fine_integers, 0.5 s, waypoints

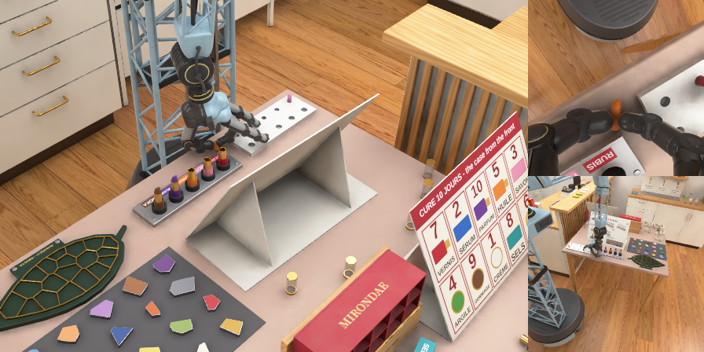R 399 -294 858, 0 21 -98, 47 86 19, 5, tips 0 -15 158, 30 113 166, 0 13 160, -30 118 163. Base. Camera 1425 -1145 1982, -52 52 -68, 69 72 2
39856,-29371,85802,-7452,-29834,-3165,466,0,-1529,15755,3034,11325,16578,0,1267,15957,-3034,11809,16284,0,0,0

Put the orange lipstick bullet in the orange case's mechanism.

40118,-31067,85788,-7462,-29832,-3142,100,0,-1420,15703,3034,11384,16539,0,1138,15902,-3034,11867,16260,-14,-2,1
